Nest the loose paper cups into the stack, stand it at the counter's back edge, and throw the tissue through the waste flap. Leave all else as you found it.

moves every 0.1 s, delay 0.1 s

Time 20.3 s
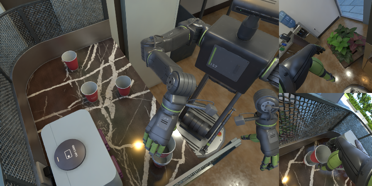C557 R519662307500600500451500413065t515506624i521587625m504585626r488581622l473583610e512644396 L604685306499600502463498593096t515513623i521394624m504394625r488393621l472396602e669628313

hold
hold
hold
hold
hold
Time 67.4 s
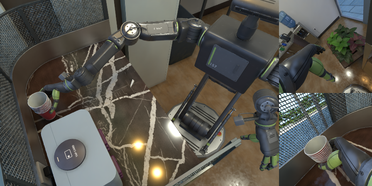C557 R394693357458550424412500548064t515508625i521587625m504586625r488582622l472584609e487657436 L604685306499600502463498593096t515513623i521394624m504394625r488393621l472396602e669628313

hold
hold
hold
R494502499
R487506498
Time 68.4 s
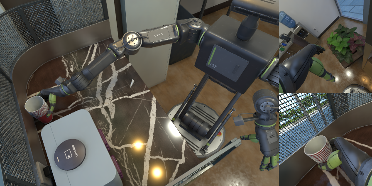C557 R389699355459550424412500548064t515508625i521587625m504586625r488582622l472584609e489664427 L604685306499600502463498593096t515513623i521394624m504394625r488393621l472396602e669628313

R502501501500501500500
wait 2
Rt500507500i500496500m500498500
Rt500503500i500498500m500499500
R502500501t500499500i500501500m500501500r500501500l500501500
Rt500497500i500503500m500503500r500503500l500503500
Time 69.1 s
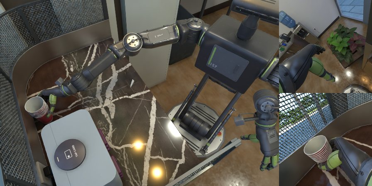C557 R388700355458550424413500549064t516507625i521587625m504586625r488582622l472584609e490665426 L604685306499600502463498593096t515513623i521394624m504394625r488393621l472396602e669628313

Rt499495500i500505500m500505500r500506500l500505500
Rt499484499i500514500m500516500r500520500l500514496
Ri500511500m500516500l500514495
hold
Ri499503499r500506499l500506497
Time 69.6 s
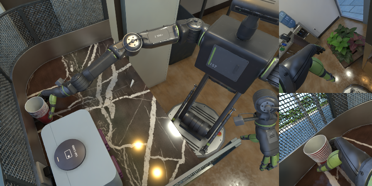C557 R389700355458550424413500549093t515493624i522601626m504600626r488599622l472597606e490665426 L604685306499600502463498593096t515513623i521394624m504394625r488393621l472396602e669628313

hold
Rl500502499
Ri500501500
hold
R502498502
R503498504
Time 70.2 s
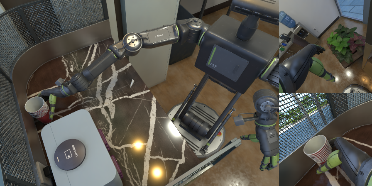C557 R389700355458550424413500549096t515490624i521604625m504604625r488605621l472603603e490665427 L604685306499600502463498593096t515513623i521394624m504394625r488393621l472396602e669628313

R507495511
R511492518
R513489521
R513490520e496486530
R512490519e498489528
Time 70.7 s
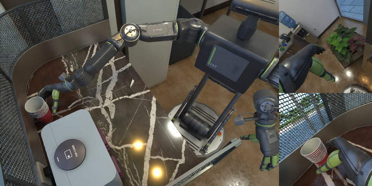C557 R392698362458550425413500549096t515490624i521604625m504604625r488605621l472603603e487660439 L604685306499600502463498593096t515513623i521394624m504394625r488393621l472396602e669628313

R512491518e499492527
R512491519e499493525
R511491518e501494524
R507493512e501497515
Re500499503
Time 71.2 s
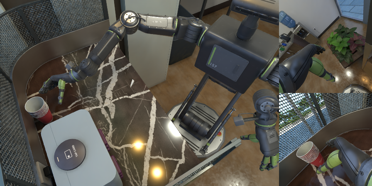C557 R398693372458550425413500549096t515490624i521604625m504604625r488605621l472603603e486655454 L604685306499600502463498593096t515513623i521394624m504394625r488393621l472396602e669628313

hold
hold
R502499500
B494504491
B484513475
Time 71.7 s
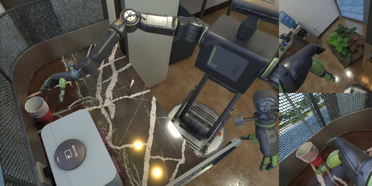C557 R398693373458550424413500549096t515490624i521604625m504604625r488605621l472603603e487654455 L604685306499600502463498593096t515513623i521394624m504394625r488393621l472396602e669628313

B475522460
B472524456
B476520463
B486511479
hold
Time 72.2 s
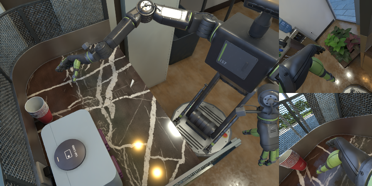C557 R412691405448549431420500560096t515490624i521604625m504604625r488605621l472603603e509654475 L607684311498600502476498597096t515513623i521394624m504394625r488393621l472396602e670628308

hold
hold
hold
hold
R506493502
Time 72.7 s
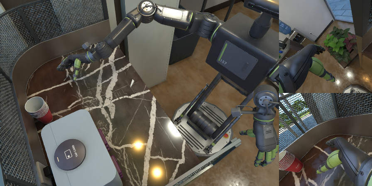C557 R408694405448551431420501560096t515490624i521604625m504604625r488605621l472603603e508654475 L602685310500600502476498597096t515513623i521394624m504394625r488393621l472396602e669628308

hold
hold
hold
R510500501504497499500t500503501i500498501m500498500r500497500l500499500
R522499502508495498500t500514501i500488501m500488500r500488500l500492504
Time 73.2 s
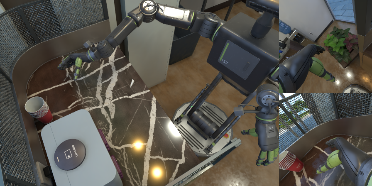C557 R410693405448550431420500560096t515490624i521604625m504604625r488605621l472603603e508654475 L604685311500600502476498597096t515513623i521394624m504394625r488393621l472396602e669628308

R532499502511492497500r500488500l500493503e505495519
R538500501514490496500i500489500m500488500r500488500e506497521
R539501500515489496500t500507499i500491499m500488500r500488500l501493503
R539502500515489496500t500510500i500490500m500488500r500488500l500487503e506498517
R539503500516489495500t500512500i500490500m500488500r500488500l500487502e506501516
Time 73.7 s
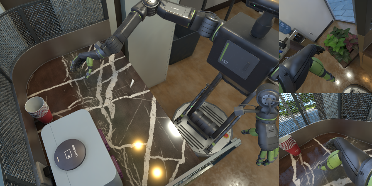C557 R426694406461567437412493547069t515505625i521589626m504589625r488589622l472595607e512652486 L604685311499600502476498597096t515513623i521394624m504394625r488393621l472396602e670628308

R539502500516489495500t500501500i500498500m500500499r500495500
R539501500515489496500t501510499i500495499m500498499r500496500l500495500
R540502500515490496500t500502500i500495500m500496500r500497500l500496500
R540503499515490496500t500503500m500496501
R539502499515489495500t500501500m500496500
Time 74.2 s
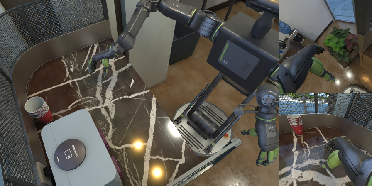C557 R448697407478586454404490526047t515517624i521578625m504579625r488577622l472579609e515651493 L604685311500600502476498597096t515513623i521394624m504394625r488393621l472396602e669628308

R539502500516489495500t501516497i500492499m500497499
R539503500516490496500t500501500i500499500m500499500
R539503499515490496500t499498500
R540503499515489495500t499493501
R540503499515489495500
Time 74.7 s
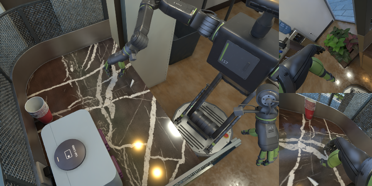C557 R470700408492597478400493504039t515521624i521574625m504576625r488576622l472578609e515648493 L604685311500600502476498597096t515513623i521394624m504394625r488393621l472396602e669628308

R537506500515490496500m500499500
R527513500511493497500
R516518500506496498500
R507513500
hold
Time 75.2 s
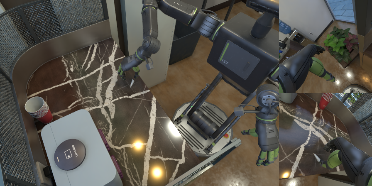C557 R486706408500600500401500488042t515518624i521575626m504575625r488576622l472578609e514646488 L604685310499600502476498597096t515513623i521394624m504394625r488393621l472396602e669628308

hold
hold
R505505498t500505500i500494500m500495500r500495500l500495500
R508512497l500494500
R506513498t500505500i500494500m500495500r500495500
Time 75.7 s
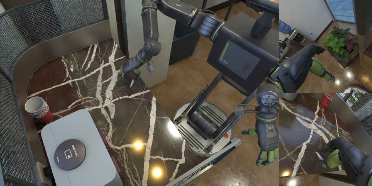C557 R488709408500600500401500488037t515520624i521572626m504573625r488573622l472575609e514646487 L604685311499600502476498597096t515513623i521394624m504394625r488393621l472396602e669628308

R502510500t500504500i500497500m500496500r500496500l500496500
R501507501t500504499i500497499m500499499
R501504501t501515497i500491498m500496499
Rt500504499i500497499m500499499
Rt501511497i500494498m500496499
